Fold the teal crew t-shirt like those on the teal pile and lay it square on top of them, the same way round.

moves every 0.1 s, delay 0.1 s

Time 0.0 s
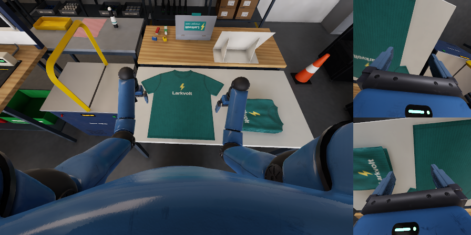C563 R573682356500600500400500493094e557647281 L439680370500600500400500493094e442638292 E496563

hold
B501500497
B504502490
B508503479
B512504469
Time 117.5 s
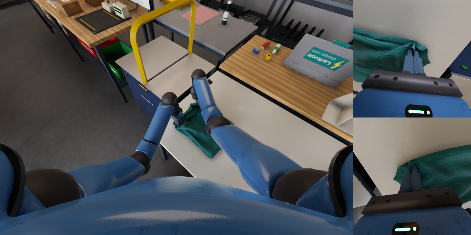C560 R536688384515598491571483431004e541626310 L501688347519598495430517569004e458646278 E500560

hold
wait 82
R499500501 L499500501
R498500502499500500500 L497500502
R497499503 L496500503499500500500
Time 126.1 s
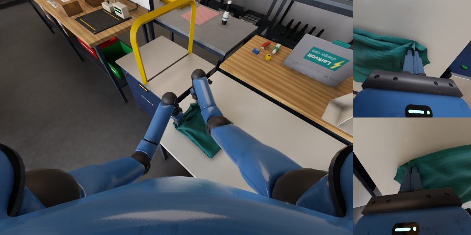C560 R536688384515598491571483431004e541625311 L501688347519598495430517569004e458646278 E500560

R497499504 L495500504
R497500503500500499500 L495499503499500500500
R497499503 L496499502
hold
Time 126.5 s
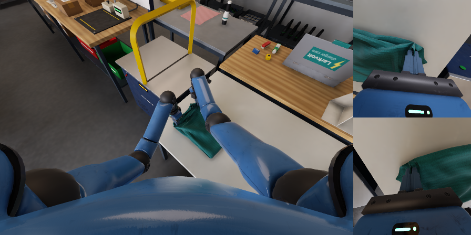C560 R535688385515598490570482431004e540623313 L499688349519598494430518569004e458646279 E500560

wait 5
L500500500
hold
hold
hold
R500500500500500500540 L500500500500500500540
R500500500500500500540 L500500500500500500540
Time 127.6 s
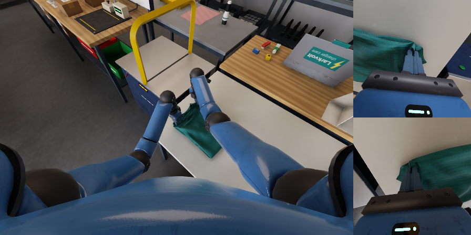C560 R535687386515598490570482431004e540622313 L499688349519598494430518569004e458646280 E500560

R500500500500500500540 L500499500500500500540
R500500500500500500540 L500499500500500500540
R500500500500500500529 L500500500500500500527
hold
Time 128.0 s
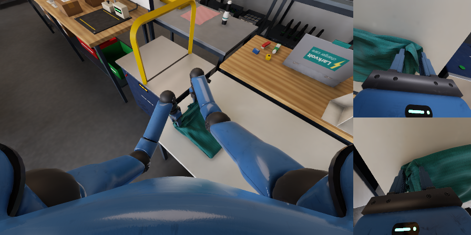C560 R535688386515598490570482431045e540622313 L499688349519598494429518569044e458646280 E500560

R500499499
hold
hold
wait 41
R499500501 L499499500
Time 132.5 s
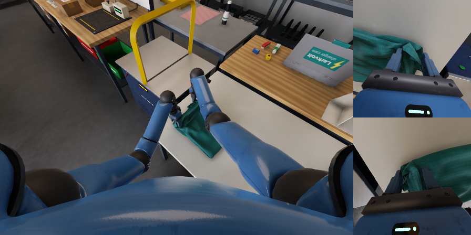C560 R535688386515598490570482431052e540622313 L499688349519598494429518569052e458646280 E500560

R498499502499500500500 L498499501499500501500
R497499503 L497499503498500501500
R497499504499500500500 L496498504498500501500
R497499504499500501500 L496498504498500501500
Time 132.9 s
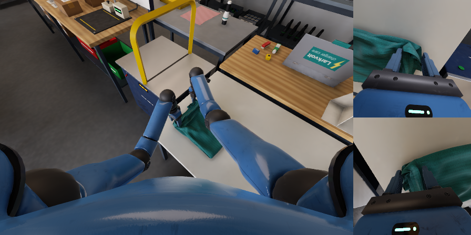C560 R534688387515598489570481431052e539620315 L498688350518598492429518568052e458645281 E500560

R497499503 L497498503
R498499502 L498499502499501500500
R498499501
hold
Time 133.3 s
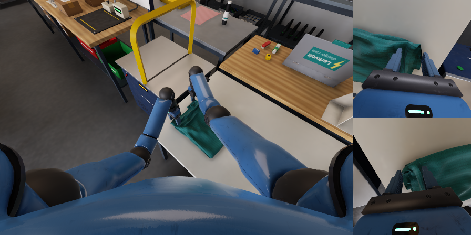C560 R533687388514598488571481432052e539617317 L496687351517598490430519568052e458644283 E500560

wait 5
L500499499
hold
hold
R500500500499500500506 L500500500500500501506
R499503500499500501500 L500503501500500502500
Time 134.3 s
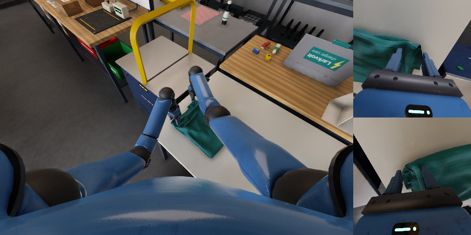C560 R532687388514598488571481432052e539617317 L496687351517598490430519569052e458644283 E500560

R497505501500501502500 L499506502500500502500
R498509500 L500508502
R500511499 L500507501500500501500
R501511499 L500505500
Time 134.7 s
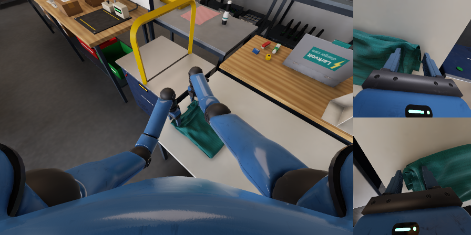C560 R532690388513598487570482431052e538615319 L496689352515598490429518568058e459644284 E500560

R500511500 L500504500
R500507500
R500504498 L499501500
R500503499
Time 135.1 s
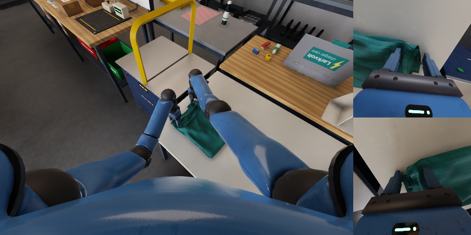C560 R532693389512598488570483431058e538612321 L496691352514598490429517569058e459644284 E500560

L500502501
R500504498 L501502500
hold
L500501500
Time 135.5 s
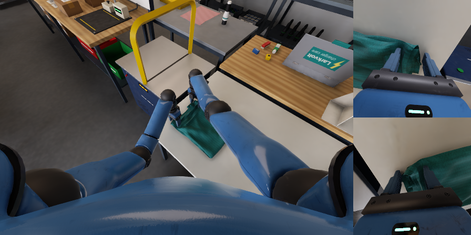C560 R532693389512599488570483431058e538613321 L496692352514598490429517568058e459644284 E500560

R500503499 L500502501
L500503501
R500504498
L500501500
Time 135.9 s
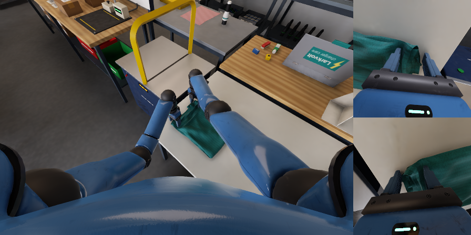C560 R532693389512598488570483431058e538613321 L496693352514598490429517568058e459644284 E500560

hold
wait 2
L500501500
L501502500
L501503500
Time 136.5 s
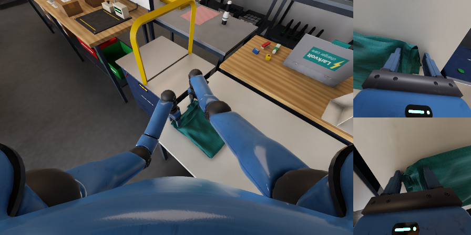C560 R532693389512599488570483431058e538613321 L496693352514598490429517568058e459644284 E500560

L501504500
hold
L501503500
hold
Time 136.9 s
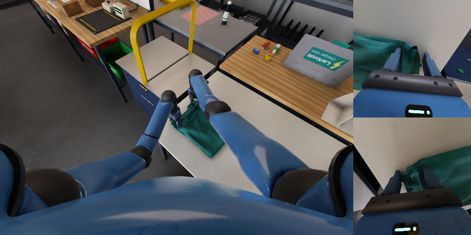C560 R532693389512599488570483431058e538613321 L496693352514599491429516568058e459644284 E500560

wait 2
R501504499499500500497 L501503500500500499497
R501504498
L502503499499500499496
R502504498500500499508
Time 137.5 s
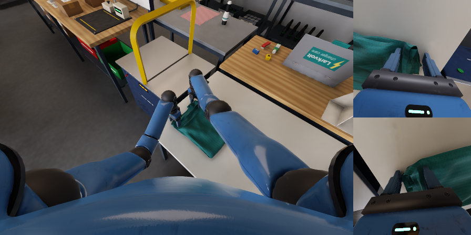C560 R532693389512599488570483431058e539613321 L496693352514599491429516568058e459644284 E500560

R502503497
R502503497499500499497 L502503498
L502502498500501499497
R502504497 L503503498
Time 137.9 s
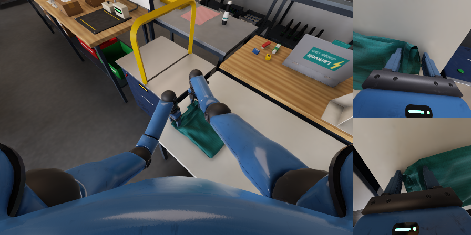C560 R532693388512599488570483431055e539614320 L497693352514599491429516568055e459644284 E500560

R502503497499500500496 L502503499500500499497
R503503497
R503503498500500500497 L502502499499500500497
R502504498 L502503498
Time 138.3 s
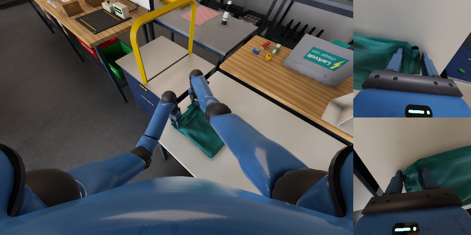C560 R533693388512599488570483431051e539615319 L497693351514599491429516569049e459644283 E500560

R502504498499500499497 L502503499500500499497
L502503498
R502504498500500500497 L502502499500500500497
R502504497 L502503499
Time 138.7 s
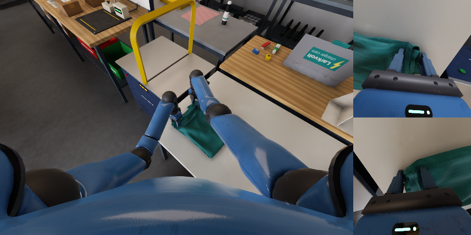C560 R533693388512598488570483431045e539615319 L498693351515599491429517569043e459644283 E500560

R502504497499500499497 L502503499500500500497
R502504497
R502504498499500500497 L501502499500500500497
L500503500
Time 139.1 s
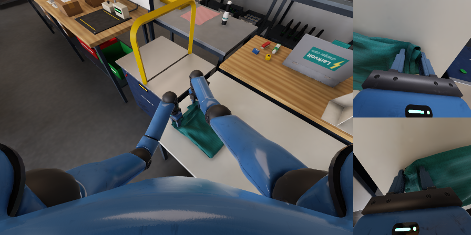C560 R533693387513598488570482431040e539616318 L498693350514599491429517569038e459645283 E500560

R501504498500499500497 L500503500500500500497
L500503500
R501503499500500500497 L500503501500500500497
hold
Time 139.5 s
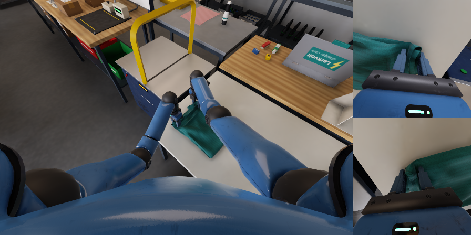C560 R533693387512599488571483431034e540617318 L498693350515598491430517569032e459645283 E500560

R500504500499500500497 L499504501500500501497
hold
R500504499500500500497 L499504501500500500497
hold
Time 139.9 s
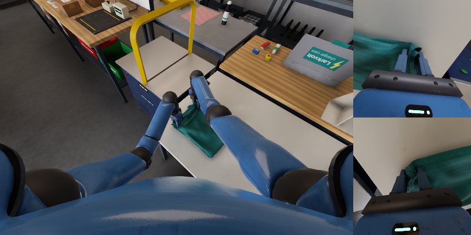C560 R534693387513598487570482431030e540616319 L499693350515598490430517569028e459644283 E500560

R500504500500500500497 L499504501500500501497
hold
R500504500500500500497 L499504501500499501497
hold
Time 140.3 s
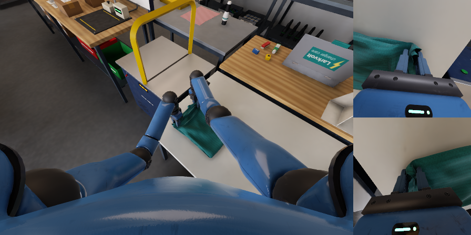C560 R534693387513598488570482431025e539617318 L499693350515598490430518569023e459644283 E500560

R500504500499500500497 L498504501501500500497
hold
R500504500500500501497 L499504501500500501497
hold
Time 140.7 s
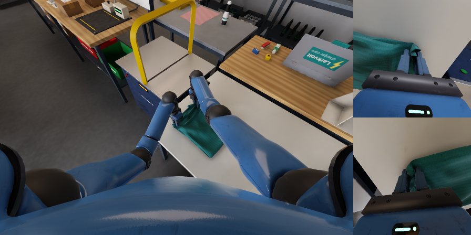C560 R534693387513598487570482431021e539616319 L499693350515598491429518569020e459645283 E500560

R501504499500500500497
hold
R500505500500500500497
hold
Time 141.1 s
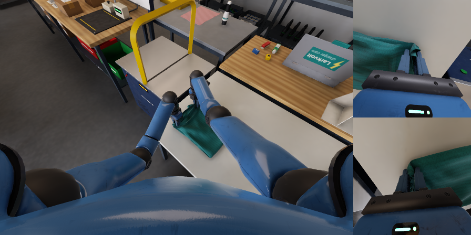C560 R534693387513598488570482431017e540617318 L499693350515598490429517569018e459644283 E500560

hold
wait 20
R500504500499500501492 L499504501500500500491
R500504500499500501492 L499504501500500500491
R501505500500500500492 L499504501500500501491
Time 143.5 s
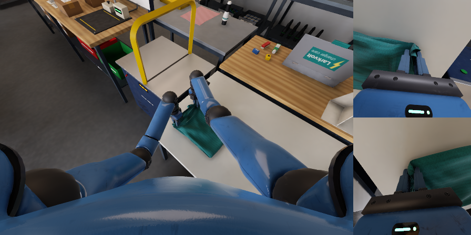C560 R534693387513598487570482431016e539617318 L499693350515598490429518569018e459644283 E500560

L498503501500500501493
R500504499500499500495 L499504501500500501495
R500504500500499501495 L499504501
R501505500499500501495
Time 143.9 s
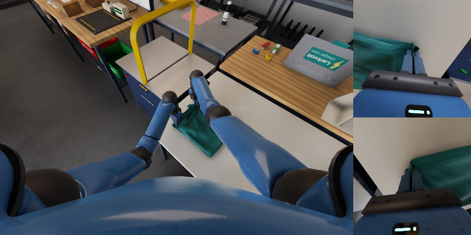C560 R534693387513598488570482431009e540617318 L499693350515598490429517569007e459644283 E500560

hold
R501505500500500500500
hold
hold
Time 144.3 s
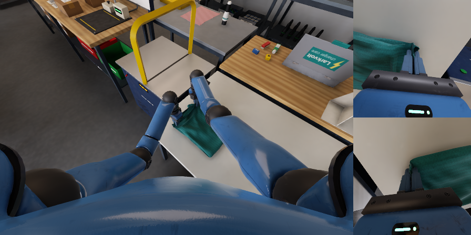C560 R534693387513598488570482431007e540617318 L499693350515598490429517569007e460644283 E500560

hold
hold
R501502500502500501500 L500499500503500500500
R502497499504500502500 L501494500506499500500
R504492497504500503500 L501489499507499500500
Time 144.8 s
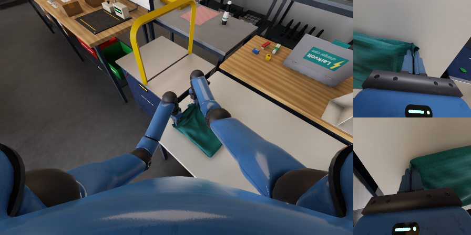C560 R534692387512599490571484431006e540619316 L499692350515599493429516569007e459645282 E500560

R504487497505500503500 L501485498507499501500
R503483498506500502500 L502483497508500501500
R503481497506499502500 L502482497508500500500
R503481496506499502500 L503482497508500500500
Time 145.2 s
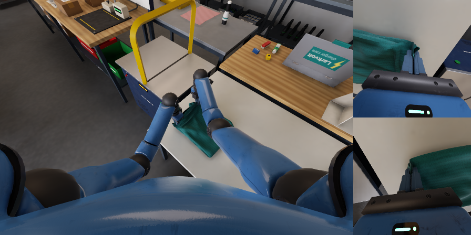C560 R535686386508600498571493430006e542627309 L499685349514599505429507570007e458647276 E500560

R504482496506500502500 L503482497508500500500
R504483496506500502500 L504482496508499500500
R504483496505500501500 L505482495507500500500
R505483496505500501500 L505483495506500500500
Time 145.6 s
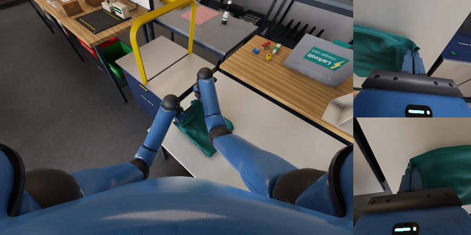C560 R537678384505600507572501430006e544633302 L501677347515597517428499570007e458649272 E500560

R505485495505500501500 L504485495506500500500
R505487496505500501500 L504487495506500500500
R504489496504501501500 L503488496505500501500
R502493497 L502493497
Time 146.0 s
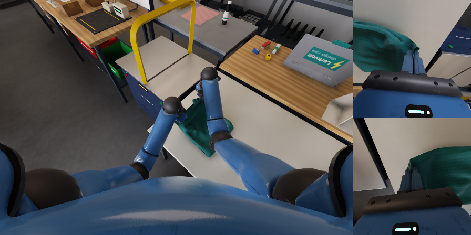C560 R539671382503599515571508431006e546637298 L503671345514596526428492569007e458650269 E500560

R501498499501500500500 L501498499501500500500
hold
hold
hold
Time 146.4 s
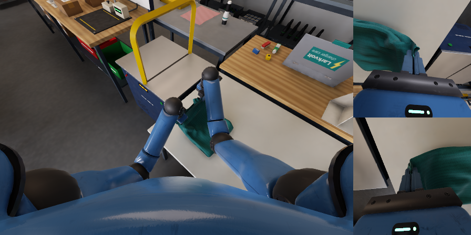C560 R539670381503599516571509430006e546638297 L503670345514595527428491569007e458650268 E500560

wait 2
R500498500 L500497500
R500491500e500491500 L500491500e500491500
R500483500e500482500 L499483500e499482499
R500477500e500478501 L499477500e500478500
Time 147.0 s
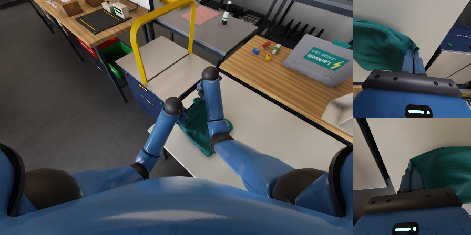C560 R539670381503599516571509430006e546637297 L503669345514595527428491569007e458650268 E500560

R500474499e500478501 L500474499e501479502
R500475500e500479501 L500475499e501479501
R500479500e500479500 L500479500e500480500
R500483500e500480499 L500483500e499480499
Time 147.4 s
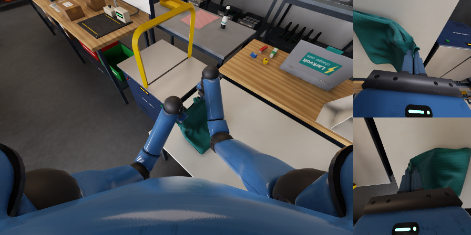C560 R539668382503599516571509430006e546637297 L503668345514595527428491569007e458649269 E500560

R500489500e500484498 L500489500e498484497
hold
hold
R500500500
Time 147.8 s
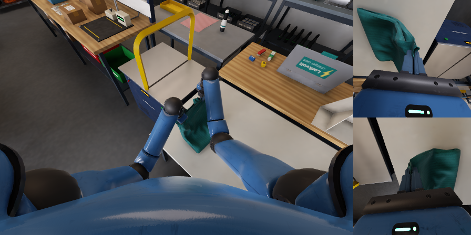C560 R539670381503599516571509430006e546637297 L503670345514595527428491569007e458650268 E500560

hold
hold
hold
hold
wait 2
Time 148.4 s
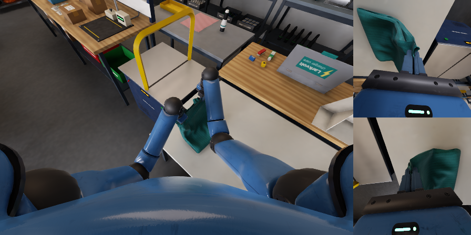C560 R539670381503599516571509430006e546637297 L503670345514595527428491569007e458650268 E500560

hold
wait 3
R501493499503500500500 L500493499503501500500
R501486499507500500500 L500487498506501501500
R501485499508501500500 L501486498507501501500
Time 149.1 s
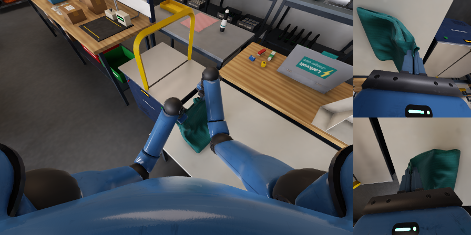C560 R539668381503598519571511431006e546638296 L503668344514594530429489570007e458650267 E500560

R501486499508501500500 L501486499507501501500
R502487500508501500500 L501486500507500501500
R502486501508501501500 L502486500508500501500
R503486501508501501500 L503486501508501502500
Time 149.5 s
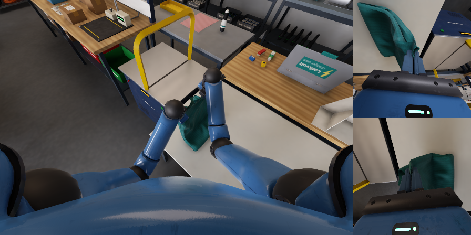C560 R540662381503595531570520431006e546640292 L504662345513591540430480568007e458650266 E500560

R503485501509501501500 L503485501508501502500
R503484501509501502500 L503484501508501502500
R503484501508501502500 L502483501507501502500
R502483502508501502500 L502483501507501503500
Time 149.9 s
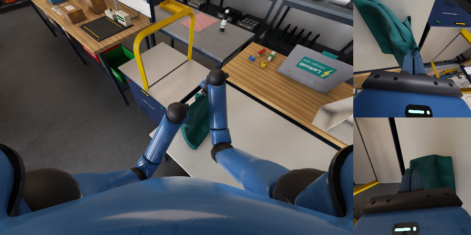C560 R541655382501590543568530434006e547643288 L505655345511586550432470567007e458650264 E500560

R502484503507502502500 L502483502507501503500
R504483504507502502500 L503482503507501503500
R505482504508501502500 L504482504507501503500
R505482504508501503500 L505482505507501503500
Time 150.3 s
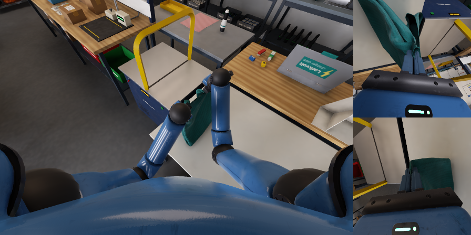C560 R543647383500585553566540436006e548643287 L507648346508581559434460564007e460650264 E500560

R505482505507502503500 L506481505507501503500
R506482507507502503500 L506481505506501504500
R506482507506501503500 L506481506506501504500
R507482507506501503500 L506482507506501504500
